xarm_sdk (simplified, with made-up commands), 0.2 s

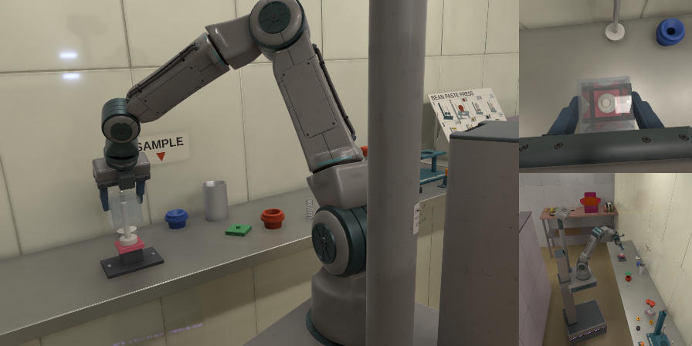R 587 135 160, 48 -13 -87, -25 -97 1, 66. Base. Camera -257 528 423, 69 -69 -24, -72 -70 -6
arm.set_servo_cartesian([587.3, 135.4, 159.8, 179.4, -29.8, -14.2])
arm.set_gripper_position(510)
base.move(0.0, 0.0, 0.0)

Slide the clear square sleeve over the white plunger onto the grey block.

arm.set_servo_cartesian([587.4, 135.5, 156.7, 179.4, -29.8, -14.2])
arm.set_gripper_position(487)
